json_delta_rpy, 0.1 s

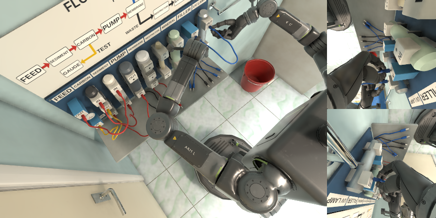R 548 -224 301, 64 77 6, -8 14 -99, 6, tips 16 35 124, 25 57 125, 8 56 126, -10 43 56, -22 42 51. L 553 -127 302, 56 -81 -17, 15 -10 98, 6, tips 15 -36 124, 23 -57 126, 7 -56 126, -10 -43 56, -22 -42 51. Base. Camera 151 338 972, 35 -16 -92, -64 -76 -11

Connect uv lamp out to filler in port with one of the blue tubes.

{"right": {"position": {"x": -2.6, "y": 0.1, "z": -0.3}, "grip": 0.00, "thumb": {"thumb_x": -0.9, "thumb_y": -16.0, "thumb_z": 8.0}, "index": {"index_x": 2.4, "index_y": 9.7, "index_z": 4.6}, "middle": {"middle_x": 1.5, "middle_y": 9.6, "middle_z": 4.8}}, "left": {"position": {"x": -2.4, "y": 0.1, "z": -0.3}, "grip": 0.00, "thumb": {"thumb_x": -0.9, "thumb_y": 9.0, "thumb_z": 5.0}, "index": {"index_x": 1.0, "index_y": -6.0, "index_z": 2.0}, "middle": {"middle_x": 0.0, "middle_y": -6.0, "middle_z": 2.0}, "ring": {"ring_x": 0.1, "ring_y": 1.3, "ring_z": 2.1}, "little": {"little_x": -0.4, "little_y": 1.0, "little_z": 1.1}}}
